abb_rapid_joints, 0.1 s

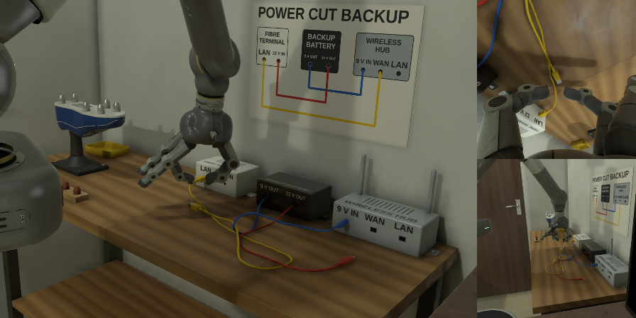R joints -12 41 20 103 -16 39 -143, 539 302 71, -2 18 -98, -96 27 7, 24, tips 0 -25 158, 30 125 157, 0 22 160, -30 122 159. Torso joints 732. Base. Camera 33 -680 437, 51 82 -27, 86 -52 3
MoveAbsJ [-11.9,41.2,19.9,103.3,-15.6,39.2,-142.7], vmax, fine, tool0;
g_MoveTo 23.6;
Set_thumb [0.0,-24.6,158.4];
Set_index [30.3,124.9,156.7];
Set_middle [0.0,22.3,160.2];
Set_ring [-30.3,122.3,159.2];
Set_torso [732.3];
Set_base [0.0,0.0,0.0];

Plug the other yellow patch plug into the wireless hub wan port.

MoveAbsJ [-11.7,41.3,20.1,103.1,-15.7,39.5,-143.3], vmax, fine, tool0;
g_MoveTo 23.7;
Set_thumb [0.0,-24.8,158.5];
Set_index [30.3,124.3,157.1];
Set_middle [0.0,22.4,160.3];
Set_ring [-30.3,125.8,155.9];
Set_base [0.2,0.0,0.0];
